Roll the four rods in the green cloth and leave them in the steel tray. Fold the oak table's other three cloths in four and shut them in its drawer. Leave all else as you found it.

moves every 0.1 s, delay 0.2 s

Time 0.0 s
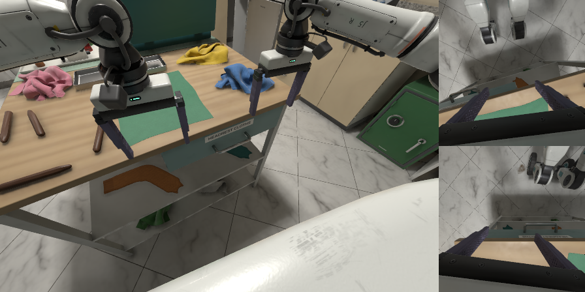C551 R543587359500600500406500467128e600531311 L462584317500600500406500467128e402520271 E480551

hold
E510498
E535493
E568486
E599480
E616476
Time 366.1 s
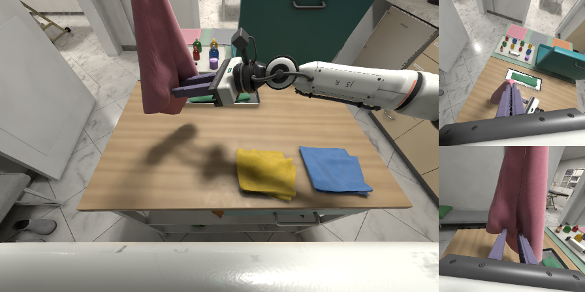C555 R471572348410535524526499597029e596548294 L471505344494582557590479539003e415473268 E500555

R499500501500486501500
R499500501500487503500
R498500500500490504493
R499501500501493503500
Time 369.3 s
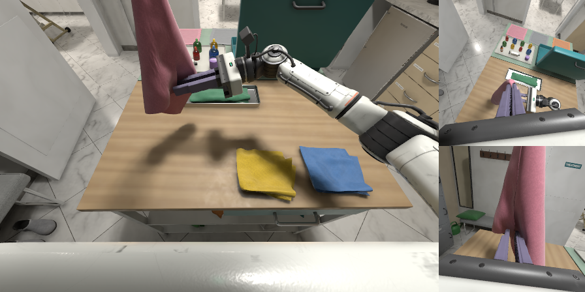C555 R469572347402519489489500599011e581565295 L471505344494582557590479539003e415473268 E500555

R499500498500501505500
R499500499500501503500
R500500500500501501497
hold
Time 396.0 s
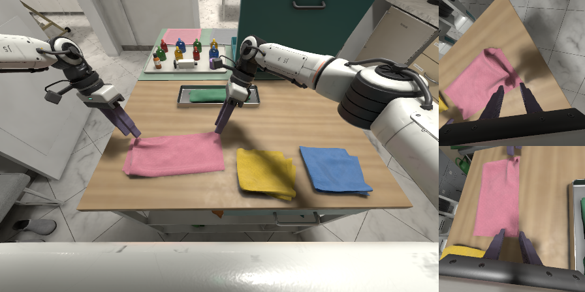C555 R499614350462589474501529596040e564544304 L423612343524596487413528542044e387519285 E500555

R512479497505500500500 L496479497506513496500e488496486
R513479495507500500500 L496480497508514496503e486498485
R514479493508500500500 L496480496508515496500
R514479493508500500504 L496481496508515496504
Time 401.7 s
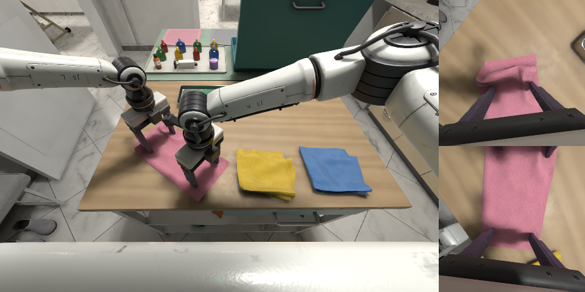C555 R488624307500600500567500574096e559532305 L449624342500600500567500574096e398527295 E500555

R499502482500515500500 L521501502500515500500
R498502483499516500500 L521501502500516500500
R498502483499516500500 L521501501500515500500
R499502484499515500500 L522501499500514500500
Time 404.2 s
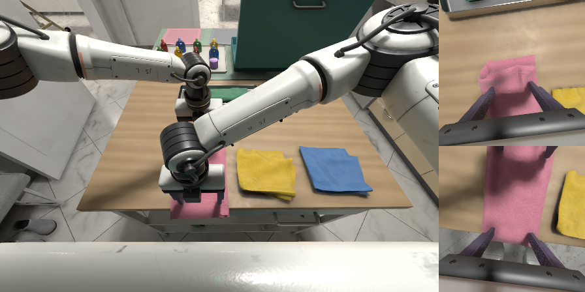C555 R487619286500600500600500499096e556527304 L486619338500600500600500499096e423527304 E500555

R524486512500503500500 L497482499500503500500
R531488516500503500500 L493482497501505499488
R535490517500503500500 L488481496502509498500
R537493517500504500497 L482481494502513498495
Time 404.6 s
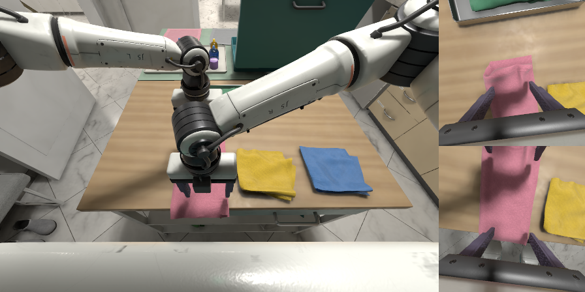C555 R495612290500600500600500496096e568523303 L485611338501600500600499496093e420522303 E500555

R537497516499504500500 L479482493503516498500
R535501515500503499500 L478484492503517497495e469490485
R533504513500503499500 L477485491503517497500
R533505512500503499496 L477486491504517498496
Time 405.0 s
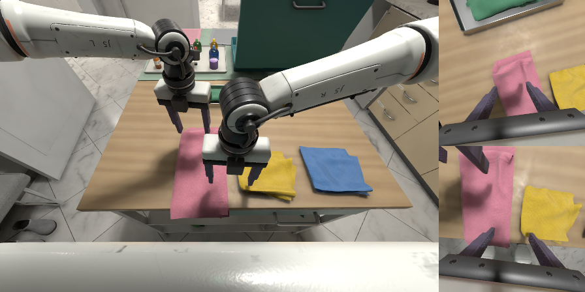C555 R511610297499600500600501491095e586522298 L477603335505600505597496475074e407518298 E500555

R532506511500503499500 L477487492504517498500
R531507511500503499500 L477487492504517499496
R525508509500503500500e521501488 L477488492504517499500
R520508507500502500496 L477488491504517499495
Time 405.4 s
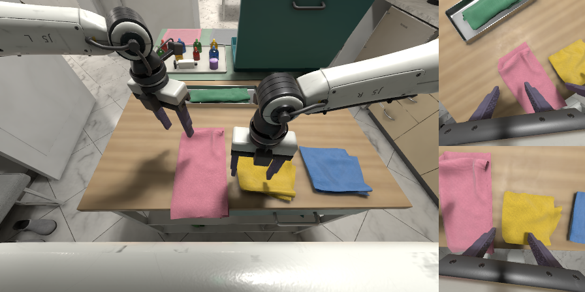C555 R526612302500600500599500486089e599524292 L467596332511599509587495450066e393517289 E500555

R515508506 L477488491505517499500
R511509505501501499500 L478489492505517499495
R507509503 L478489492505517499500
R503510501 L478489492505517499494
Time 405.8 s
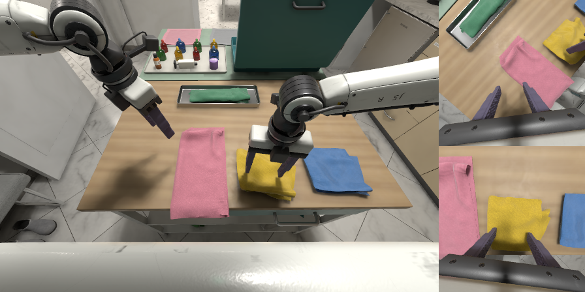C555 R534616305500600500599500484085e604525289 L457591328516598513570498429056e381518279 E500555

R502512501 L480490493504515500500
R501514501 L484491494504512500500
R501512501 L491495497502507500500
R501509500
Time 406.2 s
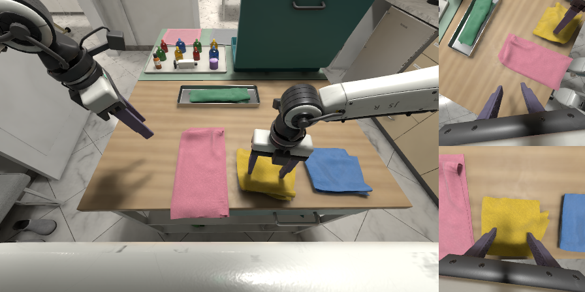C555 R536621306500600500599500483085e604528289 L448586325520597516551504414050e373521268 E500555

R501505500
R500502500
hold
hold
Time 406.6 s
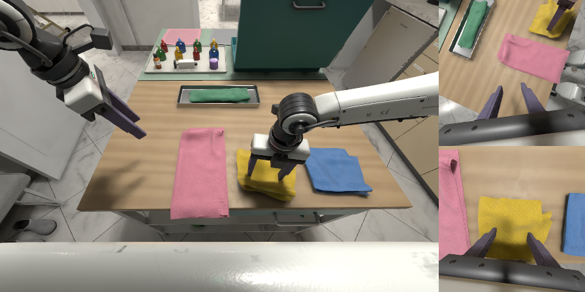C555 R536624306500600500599500483085e604529290 L446585324521596517548505412050e372521268 E500555

hold
R501501496500499500500
R502501492500498500500
R502502488499497500500
R503501486499496500500
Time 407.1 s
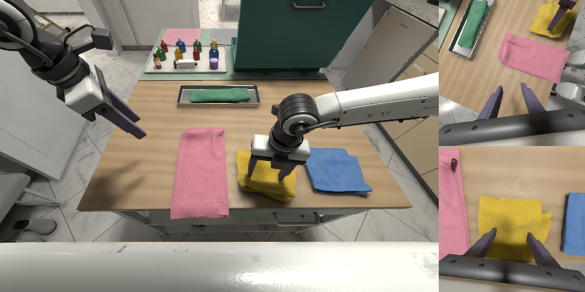C555 R536624305500600501599500485085e605529289 L446585324521596516548504412050e372521268 E500555

R503501485500496500500
R504502484500496500500
R504501483499496500500
R503501484499496500500
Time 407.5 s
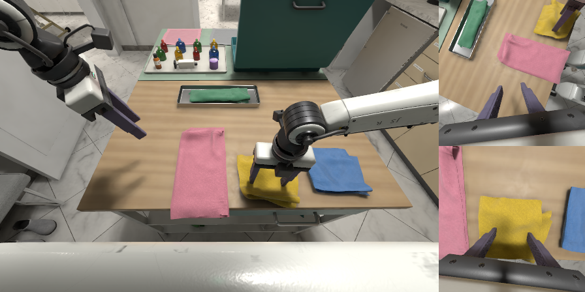C555 R537624299500600501600500491085e606529288 L446585324521596516548504412050e372521268 E500555

R503502485499496500500e502498498
R503501486499496500500
R503501488500497500500
R502502490500498500500
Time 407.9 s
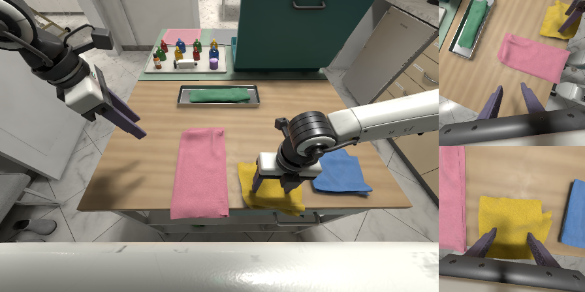C555 R538623293500600500600500497085e608529286 L446585324521596516548504412050e372521268 E500555

hold
hold
hold
hold
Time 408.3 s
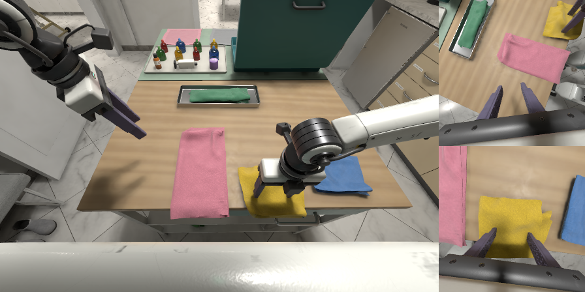C555 R539624290500600501600500499085e608529286 L446585324521596516548504412050e372521268 E500555

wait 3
R501494498
R502486499
R502481501
R503481502
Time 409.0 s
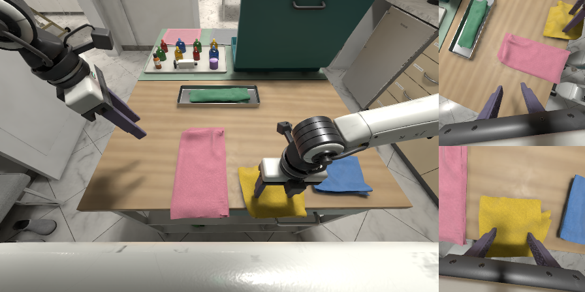C555 R539621290500600500600500499085e609527285 L446585324521596516548504412050e372521268 E500555

R508483503
R515486505
R524489508
R531490511
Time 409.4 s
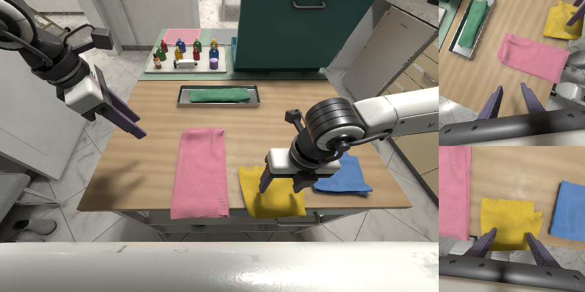C555 R543613291500600500600500499085e614524280 L446585324521596516548504412050e372521268 E500555

R537491512e525498467
R540492513
R539494513
R538497511500500500503
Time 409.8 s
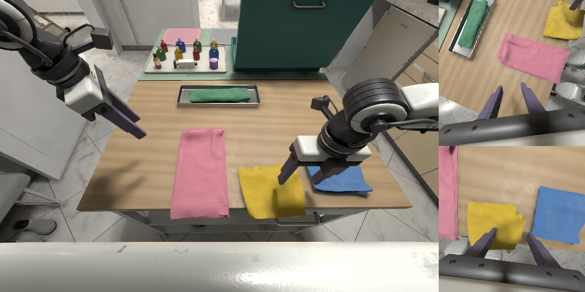C555 R559609297500600500600500499085e625524265 L446585324521596516548504412050e372521268 E500555

R538502511
R537506511500501499500
R537509510
R536511510500502499505
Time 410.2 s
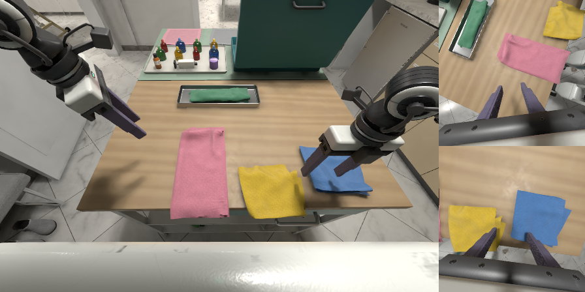C555 R575609301499600500600501498085e631528253 L446585325521596516548504412050e372521268 E500555

R532511508
R525509507
R514505504500501499500
R504502501
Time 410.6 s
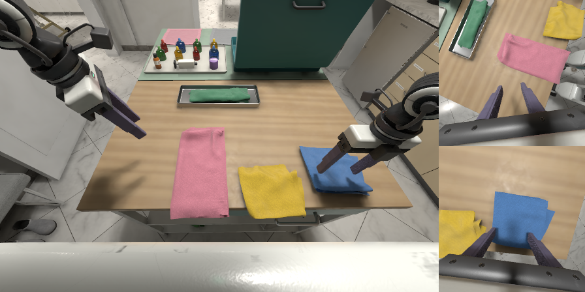C555 R589614305500600500600500496090e634532246 L446585325521596516548504412050e372521268 E500555

hold
hold
R500505500
R501511501
